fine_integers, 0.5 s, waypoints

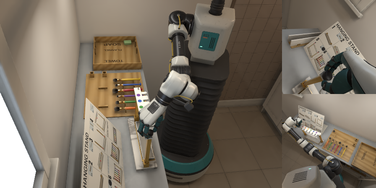R 674 -173 260, -1 1 -100, 79 -62 -2, 25, tips 16 27 124, 24 66 125, 6 68 126, -10 40 59, -22 40 54. Base. Camera 1276 -101 1016, -72 -15 -68, -25 97 6
67359,-17335,25973,-28141,-13675,129,2517,1581,2667,12373,2413,6614,12539,607,6755,12579,-958,3965,5880,-2153,3951,5358,0,0,0

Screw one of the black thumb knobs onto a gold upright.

67313,-17508,25962,-16095,-26897,-17,2326,1561,2678,12366,2412,6313,12437,607,6757,12575,-969,3963,5876,-2119,3953,5373,20,6,5
